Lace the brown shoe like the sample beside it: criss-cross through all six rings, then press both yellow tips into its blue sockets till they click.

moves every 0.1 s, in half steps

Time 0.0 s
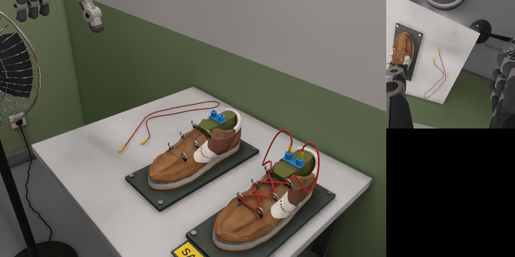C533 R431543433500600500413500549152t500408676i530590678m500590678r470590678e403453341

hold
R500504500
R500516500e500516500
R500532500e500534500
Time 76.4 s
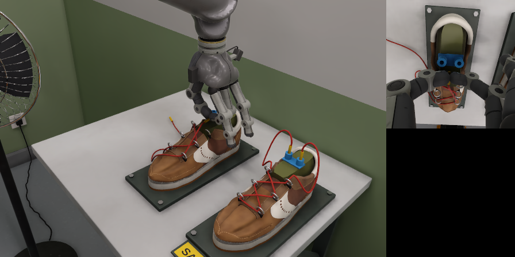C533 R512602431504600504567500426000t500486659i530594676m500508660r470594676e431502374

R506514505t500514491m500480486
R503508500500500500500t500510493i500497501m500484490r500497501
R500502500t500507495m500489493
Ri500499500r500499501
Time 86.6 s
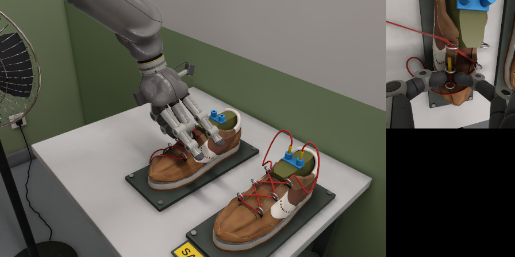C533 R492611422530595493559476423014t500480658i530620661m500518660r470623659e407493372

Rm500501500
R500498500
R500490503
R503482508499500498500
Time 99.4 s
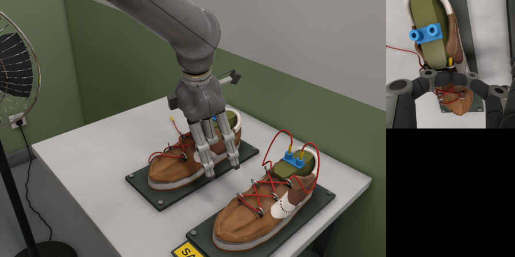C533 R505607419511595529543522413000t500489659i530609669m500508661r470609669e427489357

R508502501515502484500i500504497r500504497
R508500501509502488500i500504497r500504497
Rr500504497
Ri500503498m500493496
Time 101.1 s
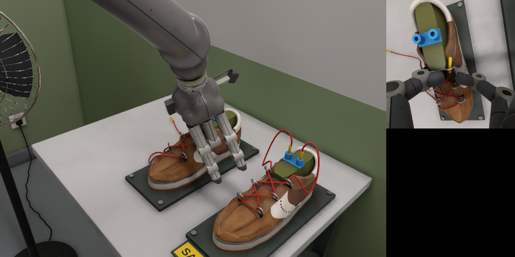C533 R507606419517592534544524414018t500477658i530625657m500518660r470625657e425487352

R516488505512492516500t500501501
R525492507515492521500t500504500
R529494509517490522500
R520494507514492515500t500503499
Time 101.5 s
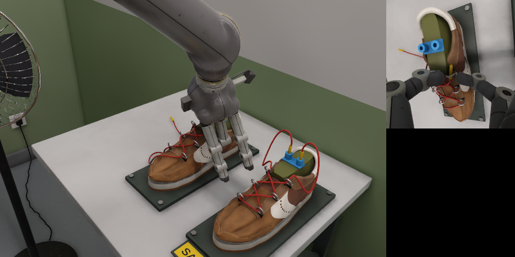C533 R511604421502590544545539420017t500478658i530625657m500518660r470625657e435491351

hold
hold
hold
R503504498510496510500t500501500m500498500
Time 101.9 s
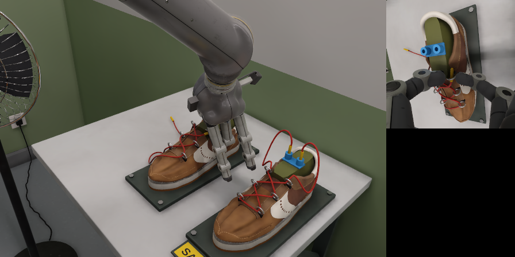C533 R512603421499588547545542421016t500479658i530625657m500518660r470625657e437491350

R506508498520494520500t500501499i500499501m500497498r500499501
R510510497524492522500t500504498i500495504m500492496r500497503
R507508500523492521500t500501499i500499500m500497499r500499500
R504508499523492521500t500504499i500496504m500494498r500497502
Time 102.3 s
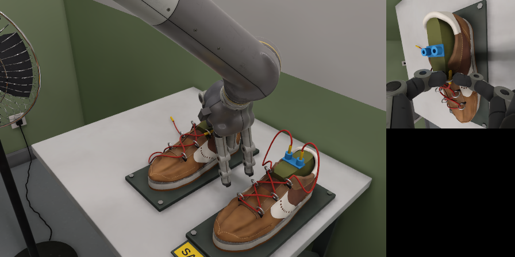C533 R513605421483579559542560432008t500481657i530621659m500513658r470623659e448497347

R504508499521494519500t500500501i500503497m500504502r500502498
R504510502514496512500
R498510507508498507500
Ri500503497m500502501
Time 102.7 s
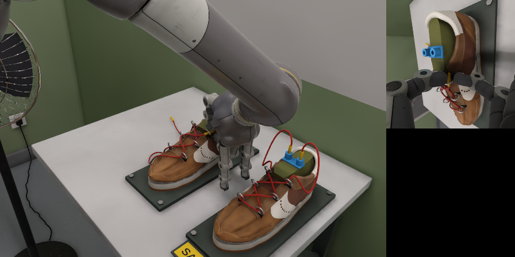C533 R513606422474570567537571440011t500482657i530620661m500516659r470625657e456503345

Ri500503497
Ri500503497
Rt500505500i500505495m500495500
R501500502
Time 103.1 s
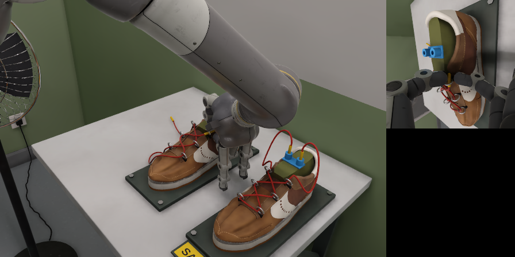C533 R513607422474569567537572441008t500483657i530618662m500515660r470625656e456503345

hold
Rt500504500m500495500
Rm500495500
Rt500503500i500506495
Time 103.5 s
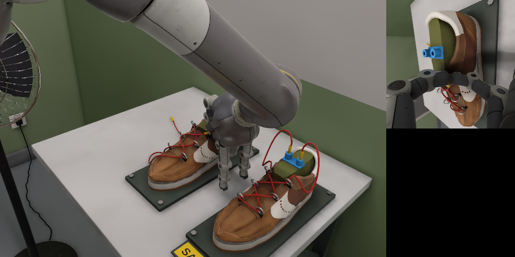C533 R513607422474569567537571441000t500487658i530619662m500510660r470625656e456503345

Rt500501499m500497498r500499501
Rt500506495i500502498m500489492r500494505
Rt500512492i500496504m500481486r500493506
Rt500514491i500491507m500479485r500493506
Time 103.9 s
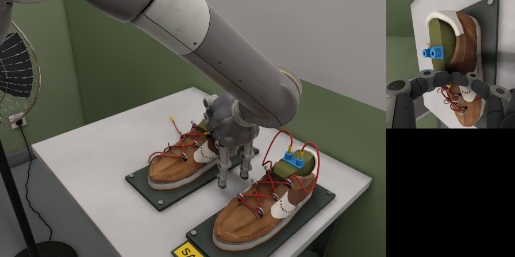C533 R513607423474569567537571441000t500487657i530620661m500509659r470620661e456503345

Rm500478485r500492506
R500500500501500492500t500511493i500492506m500483489r500492506
R501496502503500480500t500507496i500492505m500488493r500492506
R502492503500502473500i500492505r500492505
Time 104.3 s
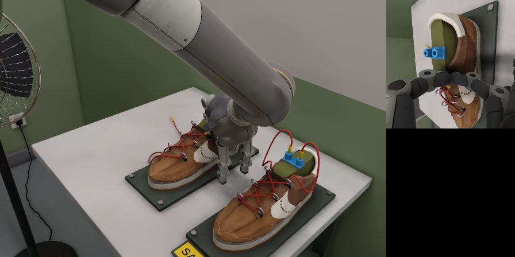C533 R514606423481571568544568441000t500488657i530610668m500509660r470611668e454501344

R506490505493506470500t500506496i500492505m500490494r500492505
R508490507486508471500t500507496i500492505m500489494r500492505
R512488509483508470500t500509495i500492505m500486492r500492505
R516484511481510471500t500510494i500492504m500484490r500493504
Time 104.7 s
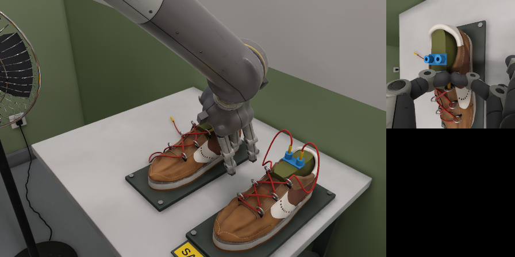C533 R516604424501579561554551433000t500488657i530601674m500509660r470602674e444494346

R516480511481512471500t500511493i500495502m500482488r500496502
R514478512479510475500t500513492i500497501m500480487
R512478513476506481500t500514491i500497501m500478485r500499500
R504486515474500489500r500498501
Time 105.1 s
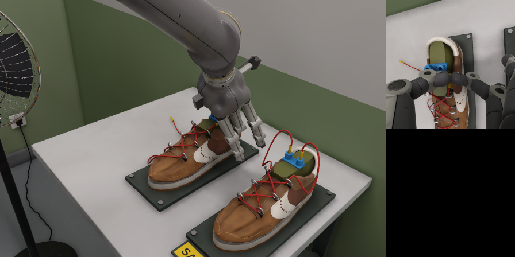C533 R520600427518587547557530423000t500488658i530596675m500509660r470598675e434490351

R492494516470494500500
R484502512468492507500t500513492i500498501m500480486r500497501
R482506513466490508500t500513491m500479485
R481506511466488508500t500514490m500478484
